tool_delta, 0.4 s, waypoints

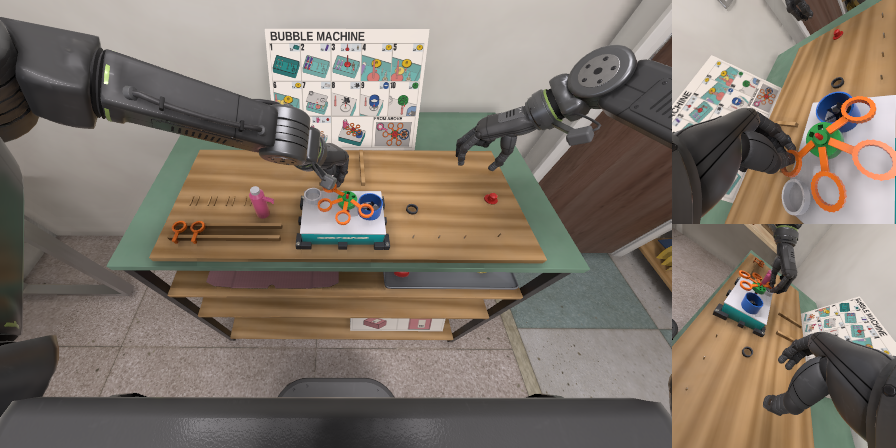R 287 362 411, -1 100 0, -93 -1 37, 46, tips 13 10 104, 20 69 105, 5 69 106, -8 34 56, -18 34 49. L -6 407 396, -3 100 6, -64 3 -77, 0, tips 12 -35 104, 20 -45 105, 5 -46 105, -9 -35 50, -18 -34 45. Base. Head 0 54. Camera 523, 0 82 58, 100 0 0

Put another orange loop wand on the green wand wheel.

R500500500500500500501t500500500i500500500m500500500r500500500l500500500 L500516499498499460501t501493498i499504499m500502499r500499499l500500500 B500500500
